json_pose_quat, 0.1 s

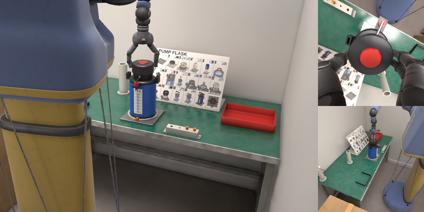R 531 -234 320, 1 0 -100, -18 98 0, 112, tips 0 -69 176, 15 65 178, -15 65 178. Base. Camera -1074 -555 846, 89 13 -43, 15 -99 2
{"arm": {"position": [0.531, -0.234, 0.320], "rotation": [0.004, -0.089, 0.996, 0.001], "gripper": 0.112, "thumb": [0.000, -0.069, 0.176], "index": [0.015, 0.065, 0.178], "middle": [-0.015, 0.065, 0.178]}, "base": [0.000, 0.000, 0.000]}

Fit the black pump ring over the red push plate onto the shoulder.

{"arm": {"position": [0.531, -0.235, 0.319], "rotation": [0.003, 0.119, 0.993, 0.001], "gripper": 0.097, "thumb": [0.000, -0.056, 0.177], "index": [0.015, 0.055, 0.178], "middle": [-0.015, 0.055, 0.178]}}
